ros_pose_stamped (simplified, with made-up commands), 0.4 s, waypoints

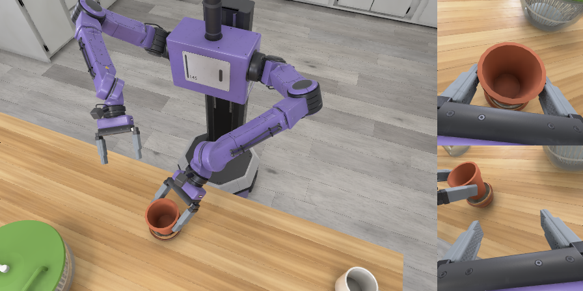R 625 -66 155, 67 42 -61, 46 -88 -10, 94. L 722 130 112, 73 -36 -58, -44 -90 0, 92. Camera 979 391 896, -55 -22 -81, -37 93 0
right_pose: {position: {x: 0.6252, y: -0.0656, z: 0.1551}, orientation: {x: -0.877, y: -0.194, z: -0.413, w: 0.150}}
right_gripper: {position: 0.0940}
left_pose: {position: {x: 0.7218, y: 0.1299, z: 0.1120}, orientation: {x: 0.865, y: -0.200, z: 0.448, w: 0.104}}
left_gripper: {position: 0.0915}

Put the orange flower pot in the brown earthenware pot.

right_pose: {position: {x: 0.6249, y: -0.0652, z: 0.1554}, orientation: {x: -0.877, y: -0.194, z: -0.413, w: 0.149}}
left_pose: {position: {x: 0.7193, y: 0.1252, z: 0.0839}, orientation: {x: 0.864, y: -0.205, z: 0.448, w: 0.106}}
left_gripper: {position: 0.0815}
